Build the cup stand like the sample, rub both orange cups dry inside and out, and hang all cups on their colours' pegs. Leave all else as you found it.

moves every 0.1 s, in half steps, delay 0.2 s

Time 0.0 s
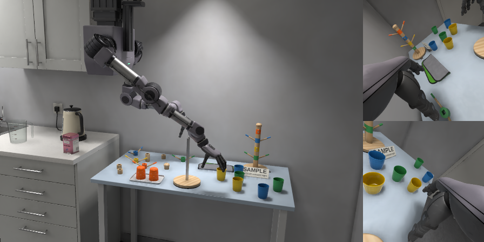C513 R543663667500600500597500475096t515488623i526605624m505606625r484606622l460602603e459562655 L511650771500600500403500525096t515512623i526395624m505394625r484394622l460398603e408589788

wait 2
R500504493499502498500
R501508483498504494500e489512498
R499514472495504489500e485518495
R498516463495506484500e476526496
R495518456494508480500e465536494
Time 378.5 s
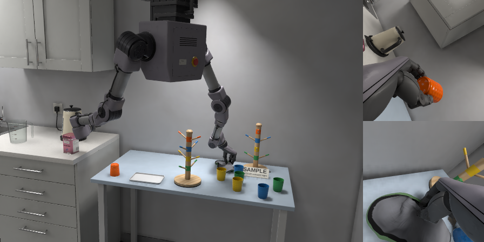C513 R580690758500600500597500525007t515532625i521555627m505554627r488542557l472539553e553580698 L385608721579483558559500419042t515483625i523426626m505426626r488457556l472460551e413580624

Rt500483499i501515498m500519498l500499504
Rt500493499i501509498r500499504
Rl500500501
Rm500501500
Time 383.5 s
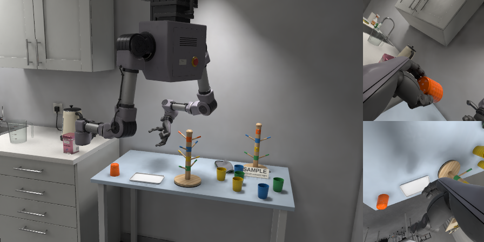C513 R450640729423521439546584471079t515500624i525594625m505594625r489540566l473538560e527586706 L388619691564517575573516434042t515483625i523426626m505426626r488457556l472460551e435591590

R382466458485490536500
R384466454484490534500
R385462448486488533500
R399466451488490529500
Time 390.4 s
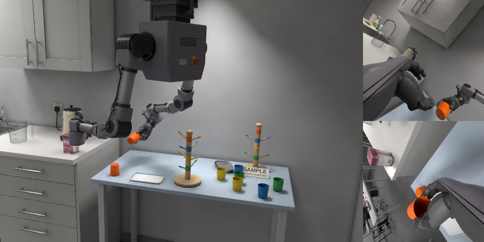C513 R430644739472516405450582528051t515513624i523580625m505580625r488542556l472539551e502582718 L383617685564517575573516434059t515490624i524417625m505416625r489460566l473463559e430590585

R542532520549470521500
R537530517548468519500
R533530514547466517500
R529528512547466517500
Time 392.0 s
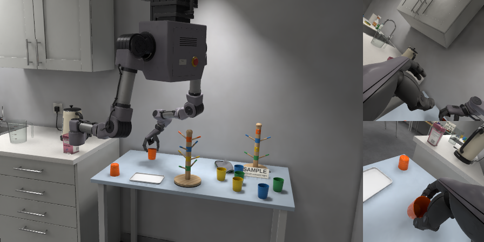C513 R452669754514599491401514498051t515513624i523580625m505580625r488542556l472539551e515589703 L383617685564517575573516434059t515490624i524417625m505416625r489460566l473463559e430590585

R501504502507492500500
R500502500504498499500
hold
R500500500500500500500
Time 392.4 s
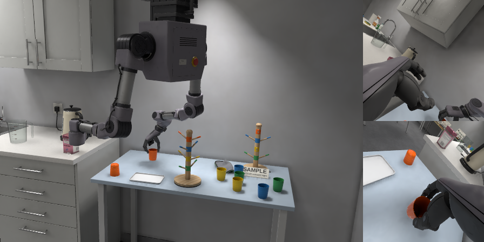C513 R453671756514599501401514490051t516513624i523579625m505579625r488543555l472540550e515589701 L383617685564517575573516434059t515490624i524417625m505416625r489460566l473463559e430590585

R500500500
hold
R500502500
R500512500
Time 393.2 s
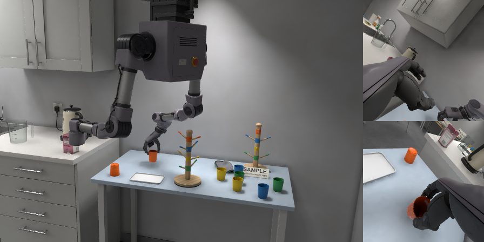C513 R453675756514599501401514490051t516513624i523579625m505579625r488543555l472540550e513589702 L383617685564517575573516434059t515490624i524417625m505416625r489460566l473463559e430590585

R498524501
R500516500t500515498
R500510500
hold
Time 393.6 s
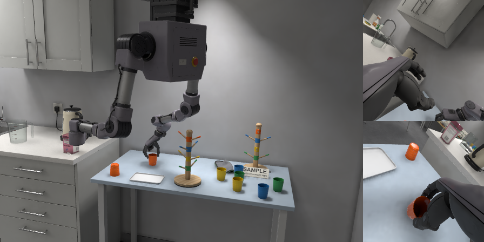C513 R453680756515599501402515490051t516513624i523579625m505579625r488543555l472540550e509588704 L383617685564517575573516434059t515490624i524417625m505416625r489460566l473463559e430590585

hold
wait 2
R502502499
R500504500
R500506500
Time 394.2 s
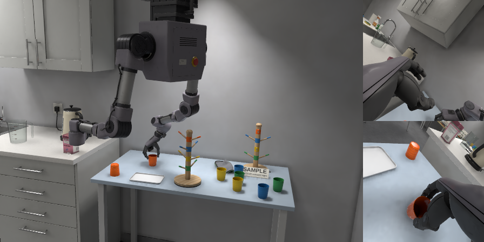C513 R452681756515599501402515490051t515513624i523579625m505579626r488543555l472540550e508588704 L383617685564517575573516434059t515490624i524417625m505416625r489460566l473463559e430590585

R500500500
hold
hold
hold
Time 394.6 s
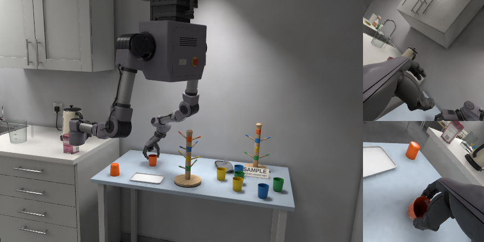C513 R453681756515599501402515490051t515513624i523579625m505579625r488543555l472540550e508588704 L383617685564517575573516434059t515490624i524417625m505416625r489460566l473463559e430590585

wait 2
Ri500493499 Li500499500
Rt500507500i500497500m500497500 Lt500502500i500497500m500497500
Rt500499500i500501500m500500501
Rm500501500
Ri500501500
Rt500499500i500501500m500501499
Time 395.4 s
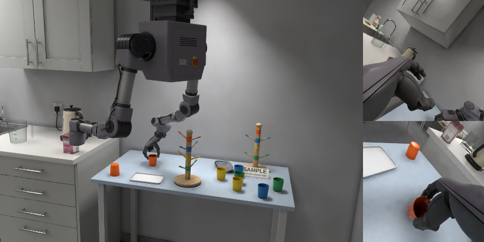C513 R452681756515599501402515490054t515511624i524580625m505580626r488543555l472540550e508588704 L383617685564517575573516434062t515492624i524414625m505414625r489460566l473463559e430590585

Rt500499500i500502500m500502500
Rt500495500i500505500m500506500r500500501l500500501
Rt500493500i501508500m500509500r500499505l500499504
Rt500494500m500507500r500499506l501497505
Rt500497500r500499505l501498506
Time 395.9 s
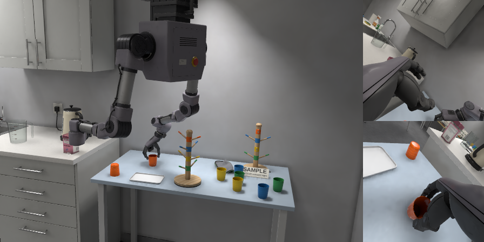C513 R453681756515599501402515490061t515508624i524584625m505584626r488543556l472540551e508588704 L383617685564517575573516434063t515492624i524414625m505414625r489460566l473463559e430590585

Rr500499505l500499505
Rr500499504
R500486500r500499504l500500502
R500464500
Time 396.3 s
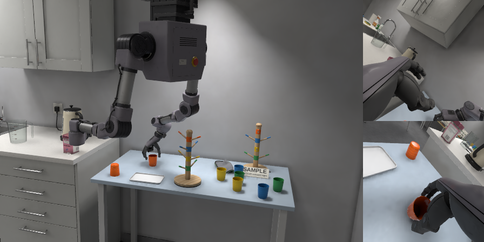C513 R453681756515599501402515490070t515504624i524589625m505590626r489541563l473538558e508588704 L383617685564517575573516434063t515492624i524414625m505414625r489460566l473463559e430590585

R501446502
R501436502
R500436500
R499438498
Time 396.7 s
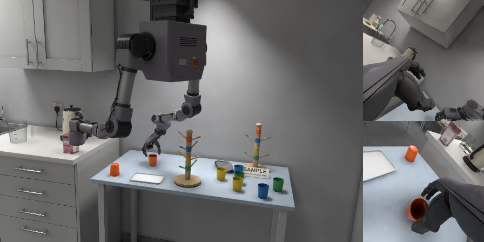C513 R453673756515599501402515490070t515504624i524589625m505590626r489540566l473538559e514589702 L383617685564517575573516433063t515492624i524414625m505413625r489460566l473463559e430590585

R500452500
R498466501
R498482501
hold
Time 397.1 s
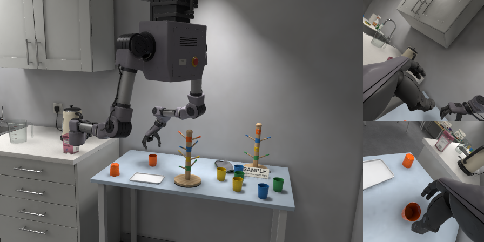C513 R452661756515599501402515490070t515504624i524589625m505590626r489540566l473538559e518589701 L383617685564517575573516433063t515492624i524414625m505413625r489460566l473463559e430590585

hold
hold
R500500500 B499498496
B498493485
B496486469
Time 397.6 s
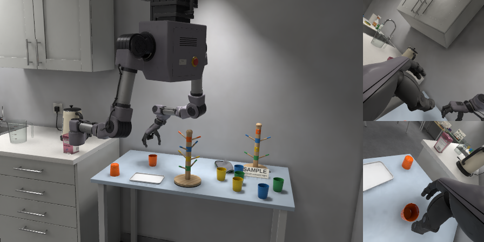C513 R452660756515599501402515490070t515504624i524589625m505590626r489540566l473538559e519589701 L383617685564517575573516433063t515492624i524414625m505413625r489460566l473463559e430590585

B493479454
B491473442
B489468433
B488466428
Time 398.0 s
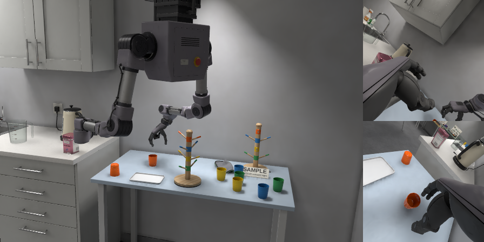C513 R470660762515599500401515500070t515504624i524589625m505590626r489540566l473538559e534589701 L394617698571517568566517427063t515492624i524414625m505413625r489460566l473463559e432590597

B487464424
B488466426
B489468429
B490471437
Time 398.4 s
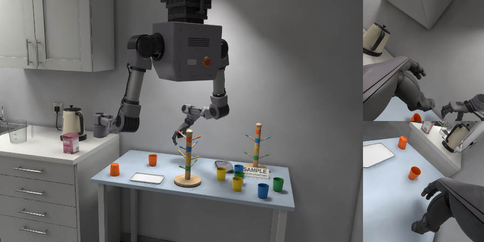C513 R511660770514599496403515520070t515504624i524589625m505590626r489540566l473538559e561589697 L423617723584517552549516415063t515492624i524414625m505413625r489460566l473463559e439590616

B492476449
B495483464
B497490479
hold
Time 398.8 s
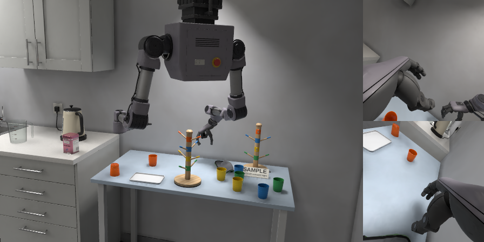C513 R545660770514599494408515537070t515504624i524589625m505590626r489540566l473538559e579589690 L451617739592517537534516407063t515492624i524414625m505413625r489460566l473463559e446590629

hold
hold
hold
hold
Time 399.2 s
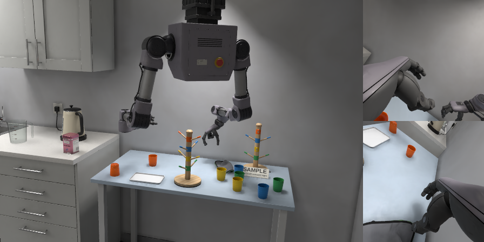C513 R549660769513599494409515539070t515504624i524589625m505590626r489540566l473538559e580589689 L454617741592517534532516407063t515492624i524414625m505413625r489460566l473463559e447590630

hold
L485522488490498511500
L469544477481496522500
L452564467473492532500
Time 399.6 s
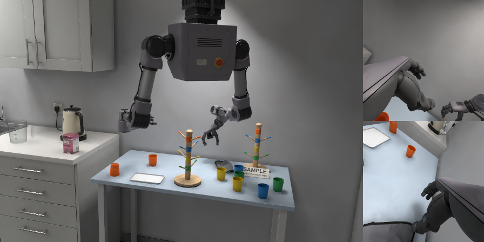C513 R549660770513599494409515539070t515504624i524589625m505590626r489540566l473538559e580589689 L454618740592518534532516407063t515492624i524414625m505413625r489460566l473463559e447590630

L439574465468490540500
L427580464466488546500
L416578466466488551500
L412574471467488552500
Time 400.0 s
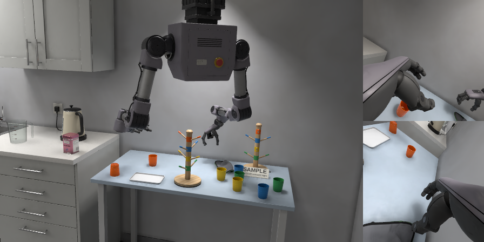C513 R549660769513599494409515539070t515504624i524589625m505590626r489540566l473538559e581589689 L443632734582546533535505406063t515492624i524414625m505413625r489460566l473463559e445589625

L410570472470488553500
L411564470471488555500
L412564464471490557500
L419562460471492557500
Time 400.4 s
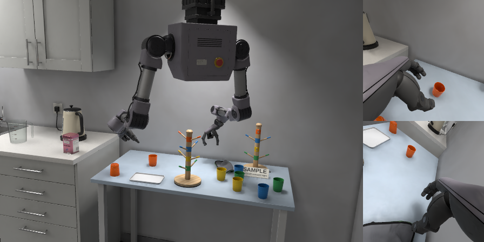C513 R549660770513599494409515539070t515504624i524589625m505590626r489540566l473538559e581589689 L423649727557578525542498409063t515492624i524414625m505413625r489460566l473463559e446589626

L428560456474496555500
L443550453478500550500
L459542455481502544500
L475532466486504533500
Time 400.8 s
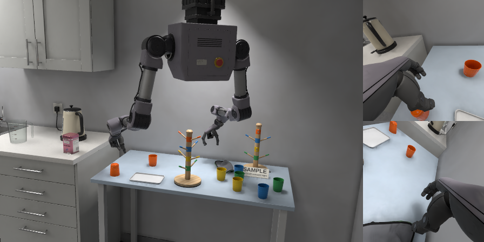C513 R549660770513599494409515539070t515504624i524589625m505590626r489540566l473538559e581589689 L406662718521597510547498412063t515492624i524414625m505413625r489460566l473463559e449590627

L486524475491504523500
L494512487
L498504494498500504500
hold
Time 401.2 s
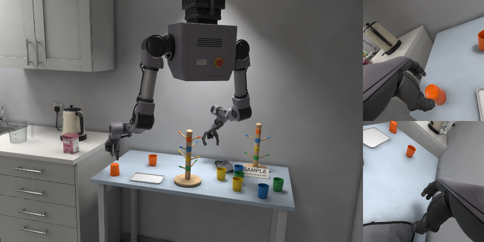C513 R549660770513599494409515539070t515504624i524589625m505590626r489540566l473538559e581589689 L400668711501600501545500411063t515492624i524414625m505413625r489460566l473463559e452590626

hold
hold
L497518502t500498500i500502500m500502500
L494538506t500496500m500501500
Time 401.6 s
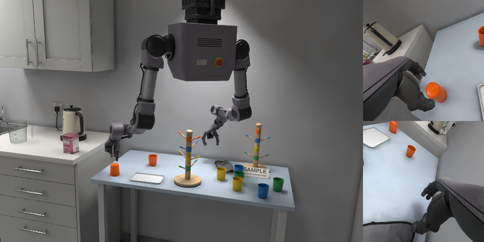C513 R549660770513599494409515539070t515504624i524589625m505590626r489540566l473538559e581589689 L400668710500600500545500411063t515492624i524414625m505413625r489460566l473463559e453590626

L494548506t500488500i500506500m500505500r500500498l500499499
L495548503t500499500i500502500m500502500r500501500l500499500
L498538501r500500501
L501526502r500500501l500500501
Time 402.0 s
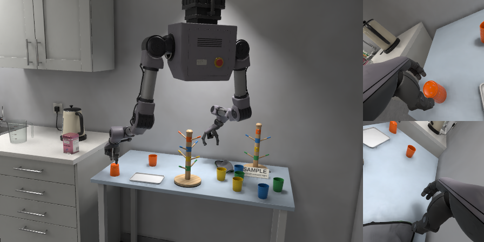C513 R549660770513599494409515539070t515504624i524589625m505590626r489540566l473538559e581589689 L399675711501600500545500411053t515485624i524418625m505416625r489460565l473462559e451590632

Li500499500
L500504500
hold
hold
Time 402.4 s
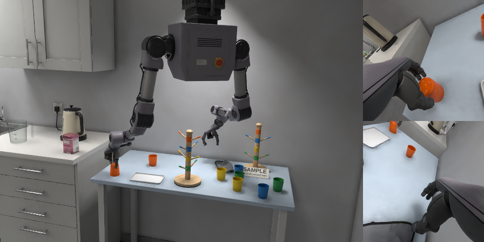C513 R549660769513599494409515539070t515504624i524589625m505590626r489540566l473538559e581589689 L399680711500600500545500411057t515489624i524417625m505417625r489460566l473462560e451590635

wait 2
L500502500t500496500i500504500m500503500
Lt500495500i500505500m500505500
L500504500t500495500
L500504500t500496500i500505500m500505500
Lt500496500i500505500m500505500
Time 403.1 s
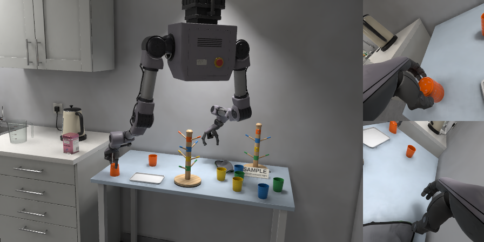C513 R549660770513599494409515539070t515504624i524589625m505590626r489540566l473538559e581589689 L399680711500600500545500411049t515485624i523421625m505421625r489460566l473462560e451590635

Lt500496500i500505500m500505500
Lt500501500i500499500m500505500
Lt500499500i500501500m500500501
Lt500494499i500503499m500501499r500500499l500500499
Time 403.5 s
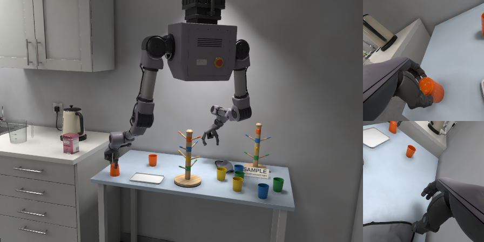C513 R549660770513599494409515539070t515504624i524589625m505590626r489540566l473538559e581589689 L399681712500600500545500411045t515484625i523424625m505425625r489460566l473462560e451590635

Lt500489499i500505500m500503499r500500497l500500497
Lt501487498i500506499m500505498
Lr500500497
Li499507499m500506499r500500497l500500498
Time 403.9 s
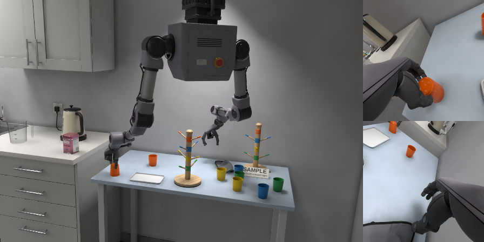C513 R549660769513599494409515539070t515504624i524589625m505590626r489540566l473538559e581589689 L399681711500600500545500411043t515483624i523424625m505425625r489460564l473462557e451590635

Ll500500498
Lr500500497l500500498
R496498501498502501500t500499500i500502500m500502500 L500496500r500500497l500500498
R478490503491508508500t500495500i500505500m500505500 L500476500
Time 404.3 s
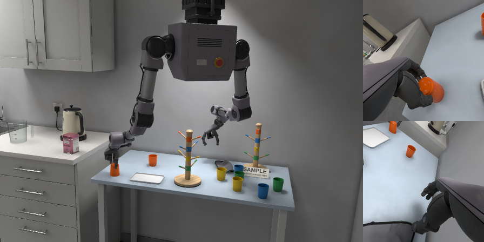C513 R549660770513599494409515539070t515504624i524589625m505590626r489540566l473538559e581589689 L399681711500600500545500411043t515483624i523425625m505426625r489460561l473462555e451590635

R456480502482514516500 L503452501t501488498r500499497l500499498
R436470504474520522500 L509434503504500495500
R427466502467524526500 L520430506510500489500
R423464500459526529500 L535432510516500480500r500499499l500499498
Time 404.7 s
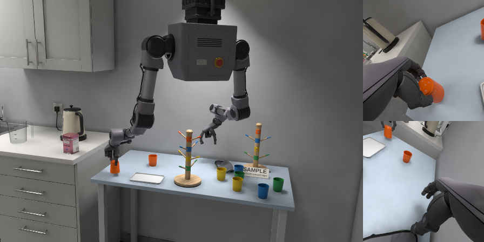C513 R541656769503598482412511546080t515499624i525594625m505594626r489540566l473538559e578589693 L400672712501600501545500411042t515483624i523425625m505426625r488459557l473461553e452590630

R427466495456526528500 L552436514520500472500
R430466491455526529500 L567442519524502468500
R432470484452524529500 L575448520526504464500
R437470484452522529500 L581450521528506463500
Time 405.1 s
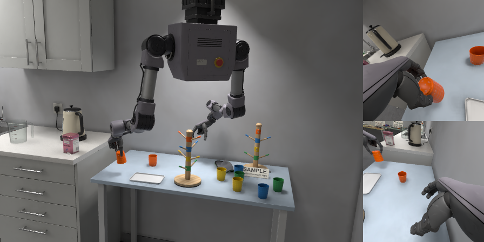C513 R524648767477586455420510559080t515499624i525594625m505594626r489540566l473538559e573587700 L410658715518597514545505411042t515483624i523425625m505426625r488458556l472460551e453590621

R439470480451520527500 L581448521528506463500
R447472477450520526500 L580448520529506464500
R450474475450518526500 L580446520529506464500
R449474473448518527500 L579444518529506464500
